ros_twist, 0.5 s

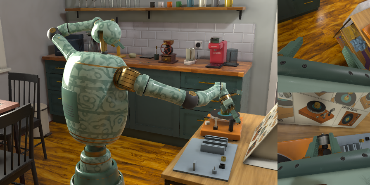R 581 -535 104, -10 -71 -70, -73 -43 54, 29. L 410 320 441, 66 -16 -73, -24 -97 0, 110. Base. Camera -806 -1450 724, 59 76 -28, 79 -62 -1

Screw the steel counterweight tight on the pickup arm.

right_twist: {linear: {x: -0.001, y: -0.001, z: -0.001}, angular: {x: 0.01, y: -0.03, z: 0.00}}
right_gripper: {position: 0.042}
left_twist: {linear: {x: 0.000, y: 0.000, z: 0.000}, angular: {x: 0.00, y: 0.00, z: 0.00}}
left_gripper: {position: 0.110}
cmd_vel: {linear: {x: 0.000, y: 0.000}, angular: {z: 0.000}}
